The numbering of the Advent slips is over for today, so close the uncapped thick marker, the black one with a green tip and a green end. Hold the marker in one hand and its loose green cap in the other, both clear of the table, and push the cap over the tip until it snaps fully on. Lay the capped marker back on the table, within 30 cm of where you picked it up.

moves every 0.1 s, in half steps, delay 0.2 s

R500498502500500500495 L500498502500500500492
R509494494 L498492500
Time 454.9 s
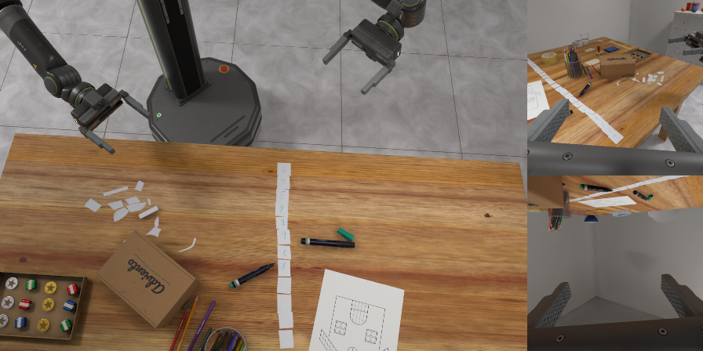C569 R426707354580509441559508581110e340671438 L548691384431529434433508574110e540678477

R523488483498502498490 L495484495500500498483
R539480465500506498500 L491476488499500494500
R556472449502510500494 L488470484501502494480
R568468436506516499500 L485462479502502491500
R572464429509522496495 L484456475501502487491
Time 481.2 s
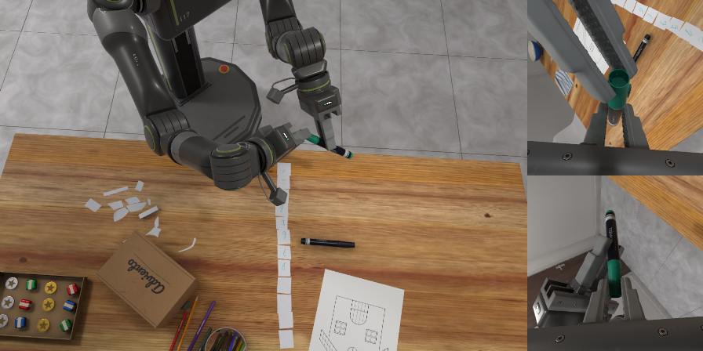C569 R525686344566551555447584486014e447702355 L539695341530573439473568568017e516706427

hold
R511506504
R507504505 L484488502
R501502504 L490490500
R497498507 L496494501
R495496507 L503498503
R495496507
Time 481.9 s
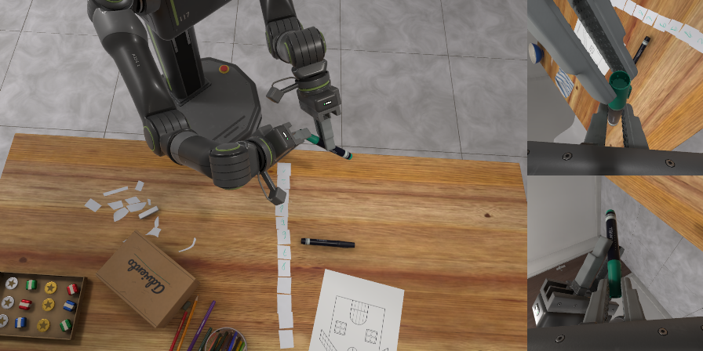C569 R524686344567551554447584486014e447703355 L538695341529573438474568569016e516706427

L505500503
hold
hold
L505500503500498500526
hold
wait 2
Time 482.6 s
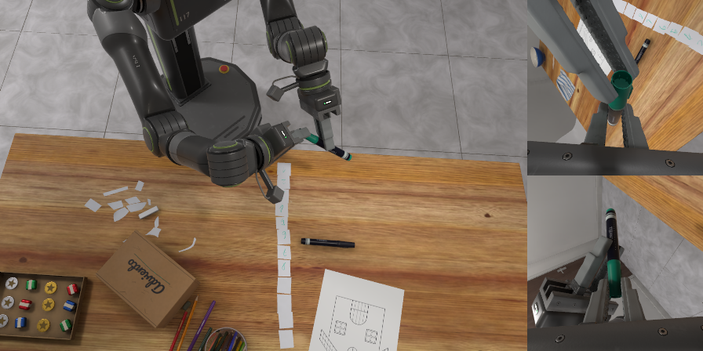C569 R524686344568551553447584487014e446704355 L538695341527573437475569568016e517707427

hold
hold
L499494506500498500509
L491474523
R498498500 L482452539500500500508
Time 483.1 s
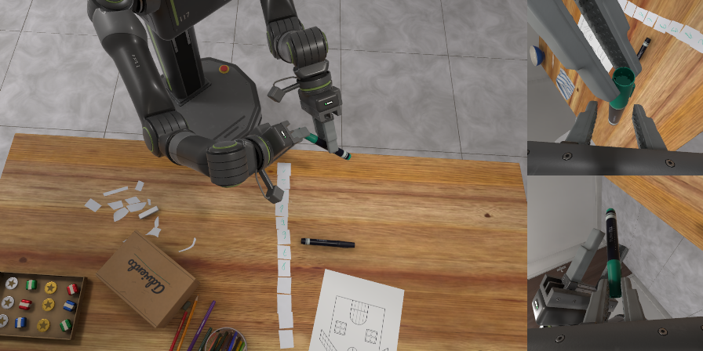C569 R524686344567551554447584486014e446704355 L539695341528573438474568568051e517706427

R490504484491504504500 L479440546
R482514463479508509500 L483442543
R475532444466512514500 L486452536
R471550433458516515500 L490464527
R468560431454518516500 L495480515
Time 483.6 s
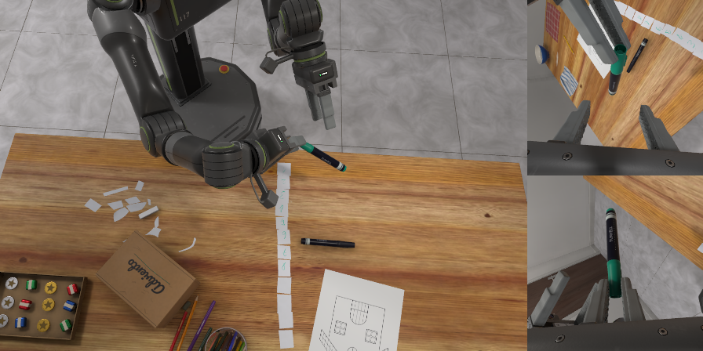C569 R520690336566562542441578478014e444702353 L534681351528573437474569568059e517702426

R468566431453518519500
R471570433453520519500 L499500504
R471572435453518519500
R469576435453518519500
R470578437453518519500
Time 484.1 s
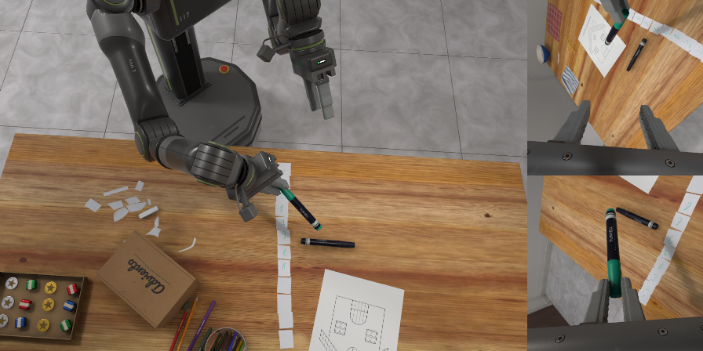C569 R512709317557582499424552461014e440712354 L533679353528573438474568568059e518701426

R470582437453518519500
R470586437453518519500 L501498504
R470590437454520516500
R470592441454518516500
R472594447458516515500
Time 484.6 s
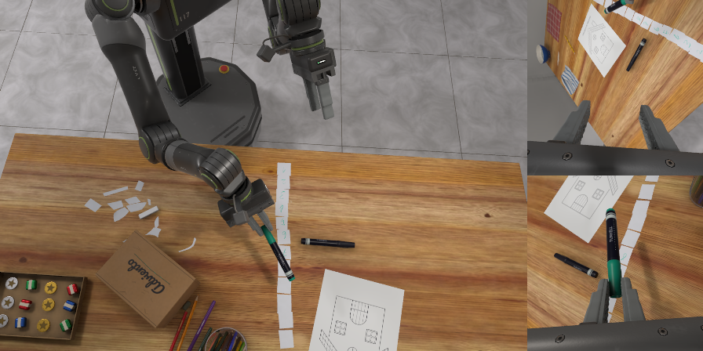C569 R503732298539581455411520459014e437730362 L533679353528573438474568568059e518701426

R475592452464514514500
R482582465477510507500
R489568480490504502500
R494548491
R500530498
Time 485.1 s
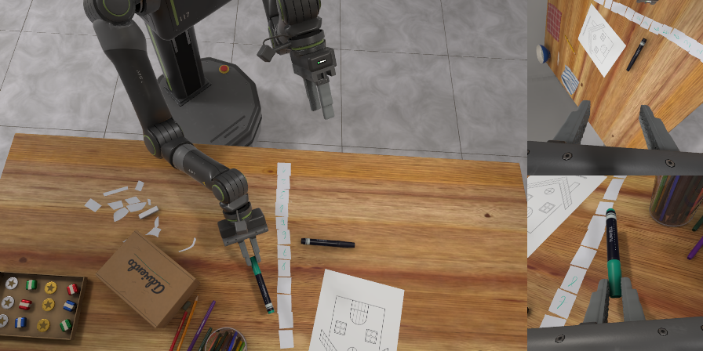C569 R497756287525569432406500466014e434744372 L533679353528573438474568568059e518701426

R500522502
R500516502
R500508502
hold
R498498502498500500500
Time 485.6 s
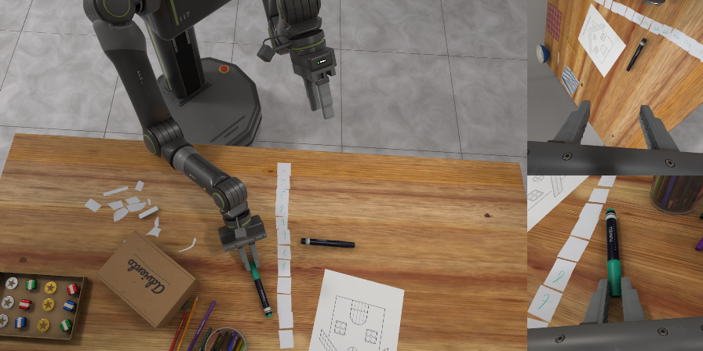C569 R497762286525569432406500466014e434745373 L533679353528573438474568568059e518701426

hold
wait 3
R500496502
R500496500
hold
hold
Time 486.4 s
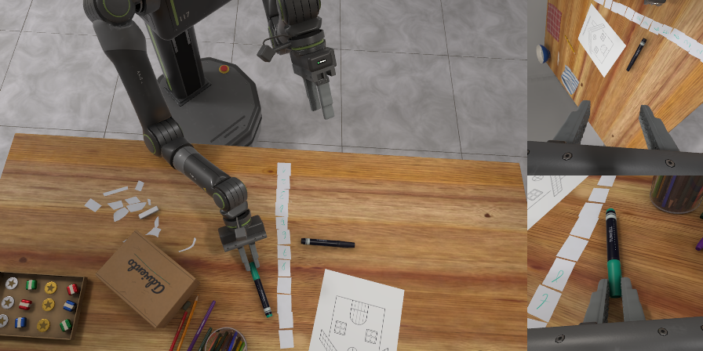C569 R497762286525569432406500466014e434746373 L533679353528573438474568568059e518701426

hold
R501496504500500500526
hold
R500498502
hold
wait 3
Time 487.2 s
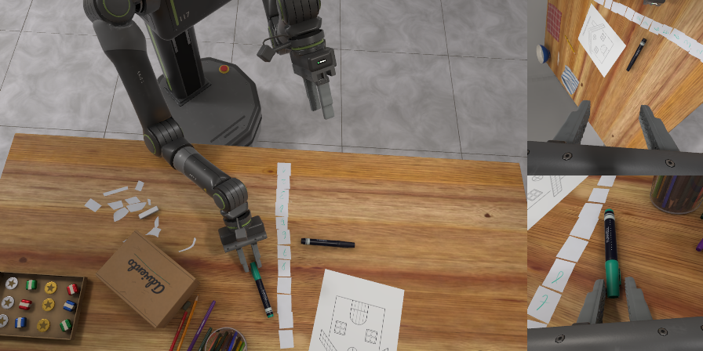C569 R497762286525569432406500466038e434745373 L533679353528573438474568568059e518701426

hold
R499486504
R498466509
R495446513500500500505
R493430522
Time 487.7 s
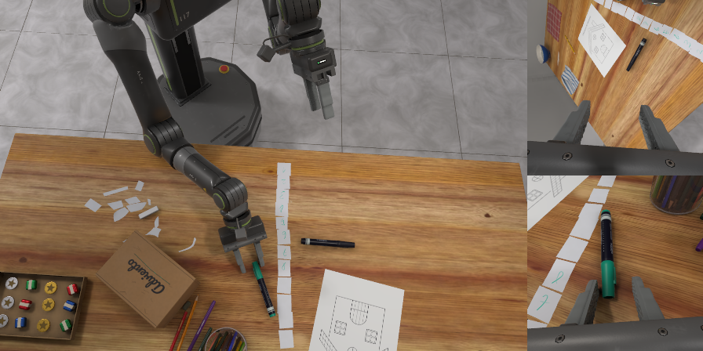C569 R497760286525569432406500466040e434745373 L533679353528573438474568568059e518701426

R490424529500500500517
R490426529
R492434526500500500530
R493446522
R495464515
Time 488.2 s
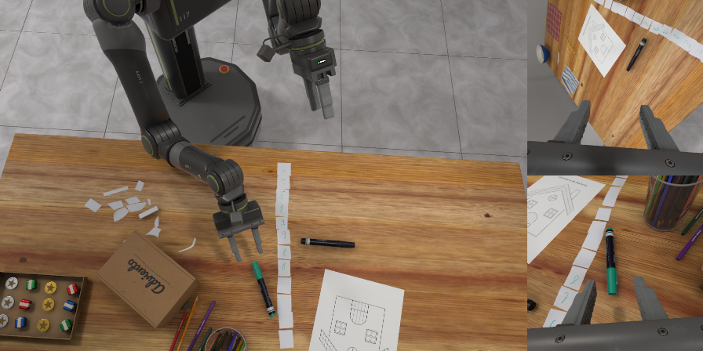C569 R495742292525569432406500466060e433742370 L533679353528573438474568568059e518701426

hold
hold
R500498502
hold
hold
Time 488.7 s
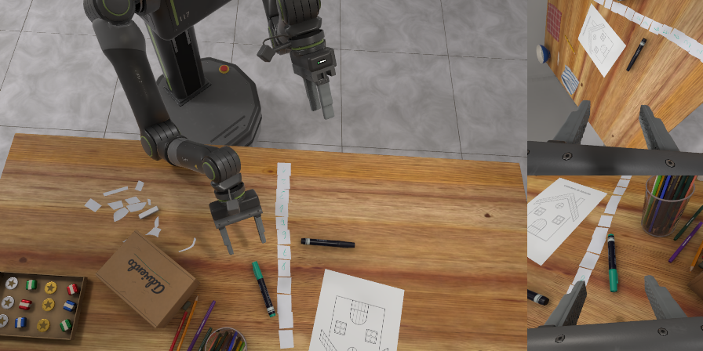C569 R494736294525569432406500466070e434741369 L533679353528573438474568568059e518701426

hold
hold
hold
hold
hold
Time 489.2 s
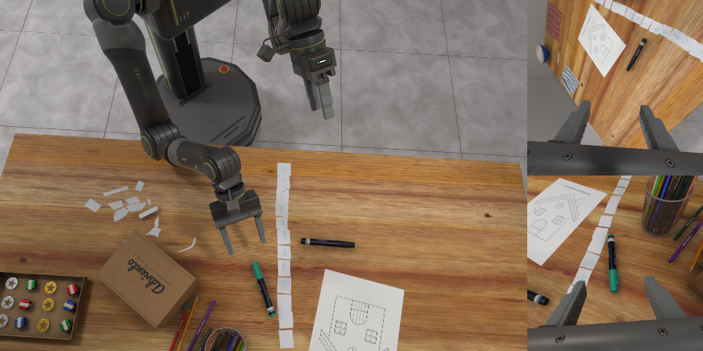C569 R494736294525569432406500466070e434741369 L533679353528573438474568568059e518701426

hold
hold
hold
hold
hold
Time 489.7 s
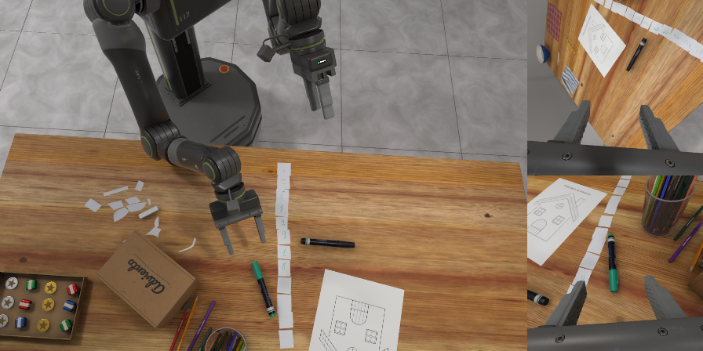C569 R494736294525569432406500466070e434741369 L533679353528573438474568568059e518701426

done
